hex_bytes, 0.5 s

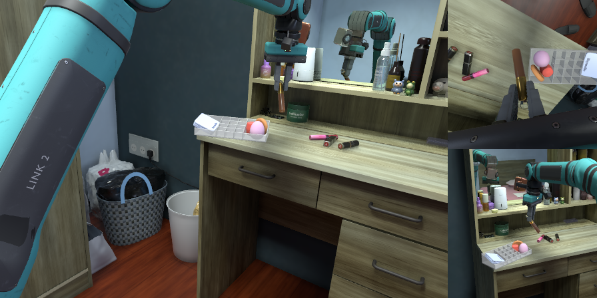R 173 128 985, -1 99 14, -100 0 -6, 15. Camera 296, 1 32 95, 100 -5 0

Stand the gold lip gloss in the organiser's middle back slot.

5EDB1285D88B3A193AFEC
